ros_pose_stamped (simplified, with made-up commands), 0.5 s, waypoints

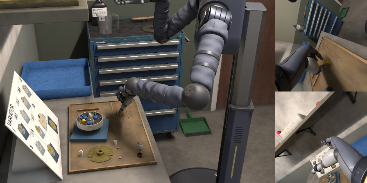R 426 53 1418, 21 97 -11, 96 -19 19, 96, tips 15 -12 123, 21 106 124, 4 106 125, -13 107 122, -28 104 102. L 449 185 948, 45 -6 -89, 4 100 -5, 9, tips 15 -29 124, 15 -64 125, 6 -43 74, -10 -41 66, -21 -39 59. Camera 218 1548 1769, 10 -88 -47, -99 -11 0
right_pose: {position: {x: 0.4263, y: 0.0528, z: 1.4184}, orientation: {x: -0.532, y: -0.520, z: -0.558, w: 0.368}}
right_gripper: {position: 0.0960}
right_thumb: {thumb_x: 0.0149, thumb_y: -0.0120, thumb_z: 0.1231}
right_index: {index_x: 0.0211, index_y: 0.1056, index_z: 0.1242}
right_middle: {middle_x: 0.0039, middle_y: 0.1063, middle_z: 0.1253}
right_ring: {ring_x: -0.0125, ring_y: 0.1067, ring_z: 0.1216}
right_little: {little_x: -0.0281, little_y: 0.1043, little_z: 0.1022}
left_pose: {position: {x: 0.4493, y: 0.1849, z: 0.9478}, orientation: {x: 0.012, y: 0.972, z: -0.027, w: 0.233}}
left_gripper: {position: 0.0091}
left_thumb: {thumb_x: 0.0154, thumb_y: -0.0294, thumb_z: 0.1241}
left_index: {index_x: 0.0153, index_y: -0.0637, index_z: 0.1251}
left_middle: {middle_x: 0.0062, middle_y: -0.0435, middle_z: 0.0742}
left_ring: {ring_x: -0.0099, ring_y: -0.0407, ring_z: 0.0656}
left_little: {little_x: -0.0210, little_y: -0.0389, little_z: 0.0595}

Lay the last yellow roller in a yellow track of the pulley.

right_pose: {position: {x: 0.4262, y: 0.0528, z: 1.4185}, orientation: {x: -0.532, y: -0.520, z: -0.558, w: 0.368}}
left_pose: {position: {x: 0.4474, y: 0.1853, z: 0.9297}, orientation: {x: 0.007, y: 0.972, z: -0.026, w: 0.234}}
left_gripper: {position: 0.0121}
left_thumb: {thumb_x: 0.0155, thumb_y: -0.0273, thumb_z: 0.1241}
left_index: {index_x: 0.0152, index_y: -0.0663, index_z: 0.1248}
left_middle: {middle_x: 0.0061, middle_y: -0.0434, middle_z: 0.0735}
left_ring: {ring_x: -0.0099, ring_y: -0.0406, ring_z: 0.0656}
left_little: {little_x: -0.0206, little_y: -0.0389, little_z: 0.0596}
